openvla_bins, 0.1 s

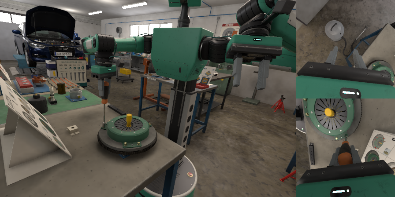R -197 -28 663, -10 94 33, -39 27 -88, 29. L 255 -39 371, -20 97 -16, -96 -16 22, 45. Base. Camera 445, 9 -94 -33

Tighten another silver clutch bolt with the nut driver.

128 128 127 124 167 142 1 128 128 128 128 128 128 105 128 128 128
